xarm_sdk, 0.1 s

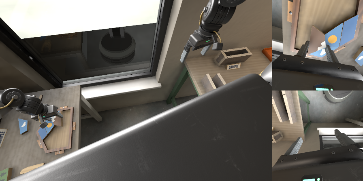R 390 -449 327, 0 0 -100, 0 100 0, 110. L 496 335 35, 0 0 -100, 12 99 0, 55. Base. Camera 109 -26 777, 43 -19 -88, -40 -92 0
right.set_servo_cartesian([390.2, -449.4, 327.0, 180.0, 0.0, 180.0])
right.set_gripper_position(850)
left.set_servo_cartesian([496.1, 335.4, 35.2, -179.8, 0.1, 172.9])
left.set_gripper_position(424)
base.move(0.0, 0.0, 0.0)

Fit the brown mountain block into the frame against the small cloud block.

right.set_servo_cartesian([390.1, -449.4, 327.1, 180.0, 0.0, 180.0])
left.set_servo_cartesian([496.8, 335.9, 34.2, -179.9, 0.1, 172.9])
left.set_gripper_position(353)
